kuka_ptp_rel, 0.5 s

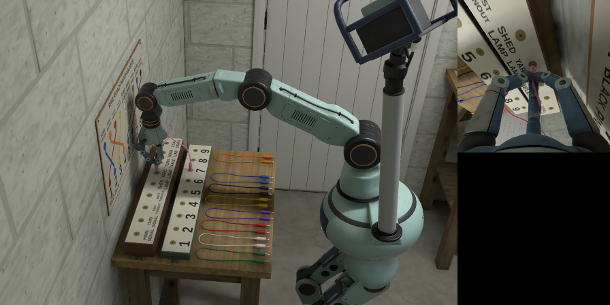R joints 5 52 48 -2 74 46, 650 -63 109, -2 -4 -100, 64 -77 2, 1, tips 0 -11 147, 6 5 146, -6 3 146. Torso joints 275. Base. Camera 269 1469 1239, 7 -82 -57, -100 -9 2

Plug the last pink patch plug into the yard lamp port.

PTP_REL {A1 0.20, A2 0.34, A3 0.13, A4 0.02, A5 -0.45, A6 -0.20}
GRIP(0.0)
